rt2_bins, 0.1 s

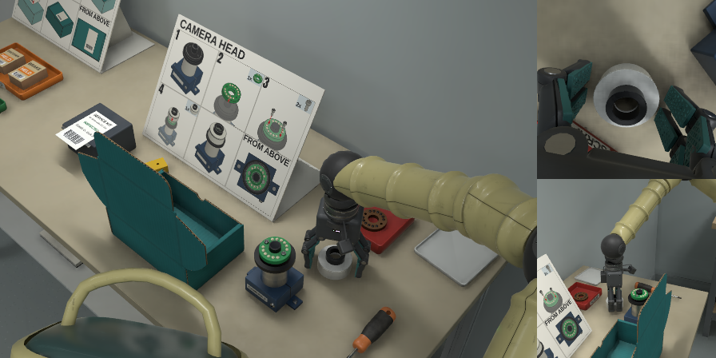R 711 130 800, 0 0 -100, -34 94 0, 86. Camera -58 -207 1832, 60 39 -70, 54 -84 1

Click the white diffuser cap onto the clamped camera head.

0 128 128 128 128 128 128 146
